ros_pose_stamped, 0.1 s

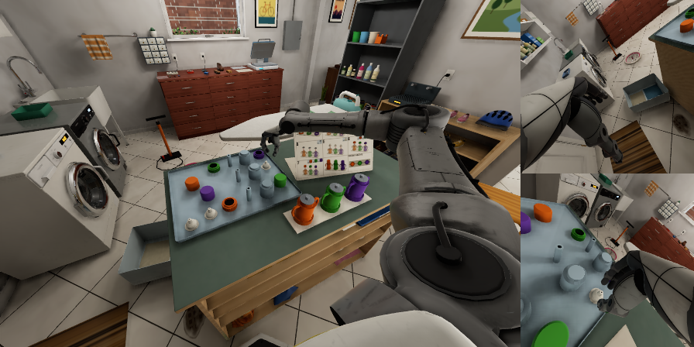R 723 -394 126, -2 1 -100, 92 38 -2, 28, tips 15 28 134, 25 73 135, 7 73 135, -11 44 71. L 425 524 251, 0 0 -100, -100 0 0, 104, tips 9 10 133, 25 -112 135, 6 -113 135, -11 -113 131. Base. Head -27 40. Camera 130 -38 576, 68 -35 -65, -45 -89 0
right_pose: {position: {x: 0.7226, y: -0.3943, z: 0.1259}, orientation: {x: -0.556, y: -0.831, z: 0.003, w: 0.012}}
right_gripper: {position: 0.0284}
right_thumb: {thumb_x: 0.0149, thumb_y: 0.0282, thumb_z: 0.1342}
right_index: {index_x: 0.0254, index_y: 0.0730, index_z: 0.1354}
right_middle: {middle_x: 0.0068, middle_y: 0.0728, middle_z: 0.1351}
right_ring: {ring_x: -0.0107, ring_y: 0.0435, ring_z: 0.0714}
left_pose: {position: {x: 0.4248, y: 0.5239, z: 0.2508}, orientation: {x: -0.708, y: 0.707, z: 0.002, w: 0.000}}
left_gripper: {position: 0.1037}
left_thumb: {thumb_x: 0.0088, thumb_y: 0.0099, thumb_z: 0.1331}
left_index: {index_x: 0.0249, index_y: -0.1125, index_z: 0.1348}
left_middle: {middle_x: 0.0065, middle_y: -0.1126, middle_z: 0.1353}
left_ring: {ring_x: -0.0114, ring_y: -0.1133, ring_z: 0.1313}
base: {forward: 0.0000, left: 0.0000, turn_left: 0.000}
head: {pan: -0.472, tilt: 0.699}

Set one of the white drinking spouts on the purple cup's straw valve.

right_pose: {position: {x: 0.7610, y: -0.3962, z: 0.0950}, orientation: {x: -0.616, y: -0.788, z: 0.000, w: -0.001}}
right_gripper: {position: 0.0290}
right_thumb: {thumb_x: 0.0153, thumb_y: 0.0280, thumb_z: 0.1341}
right_index: {index_x: 0.0256, index_y: 0.0737, index_z: 0.1351}
right_middle: {middle_x: 0.0070, middle_y: 0.0730, middle_z: 0.1349}
right_ring: {ring_x: -0.0107, ring_y: 0.0433, ring_z: 0.0711}
left_pose: {position: {x: 0.4253, y: 0.5244, z: 0.2503}, orientation: {x: -0.708, y: 0.707, z: 0.001, w: -0.001}}
